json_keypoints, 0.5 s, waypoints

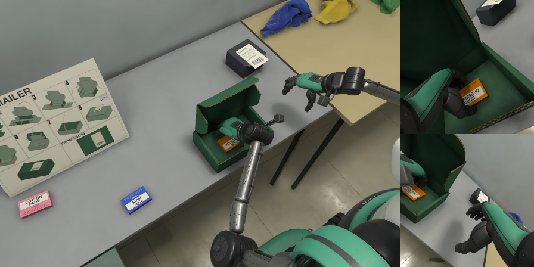R 505 -189 927, 8 3 -100, 97 21 9, 78, tips 15 0 125, 21 93 125, 4 93 125, -12 94 122, -27 92 108. L 536 39 821, 2 0 -100, -100 -4 -2, 50, tips 15 -12 124, 21 -77 125, 4 -77 125, -13 -77 122, -27 -90 109. Base. Camera 124 456 1777, 44 -29 -85, -52 -85 2
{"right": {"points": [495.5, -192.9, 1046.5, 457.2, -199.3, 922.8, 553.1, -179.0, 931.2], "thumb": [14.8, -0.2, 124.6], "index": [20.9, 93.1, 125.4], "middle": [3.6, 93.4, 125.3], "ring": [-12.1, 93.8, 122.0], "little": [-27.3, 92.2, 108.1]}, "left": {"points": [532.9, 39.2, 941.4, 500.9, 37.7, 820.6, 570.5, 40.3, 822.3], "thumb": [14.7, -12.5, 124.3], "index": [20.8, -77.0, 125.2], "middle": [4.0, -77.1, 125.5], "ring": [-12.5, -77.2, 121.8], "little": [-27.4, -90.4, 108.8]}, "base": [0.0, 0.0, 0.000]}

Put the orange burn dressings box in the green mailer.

{"right": {"points": [495.4, -192.6, 1046.6, 457.2, -199.3, 922.8, 553.1, -179.0, 931.2], "thumb": [14.9, -0.1, 124.6], "index": [21.3, 92.8, 125.3], "middle": [3.6, 93.7, 125.4], "ring": [-12.0, 93.9, 122.0], "little": [-27.9, 94.8, 107.0]}, "left": {"points": [533.4, 39.0, 937.7, 508.9, 37.9, 817.1, 563.4, 39.9, 818.4], "thumb": [14.3, -24.8, 123.2], "index": [20.7, -70.7, 124.5], "middle": [4.1, -72.8, 124.7], "ring": [-12.5, -75.4, 121.7], "little": [-27.4, -90.5, 108.9]}, "base": [0.0, 0.1, 0.000]}
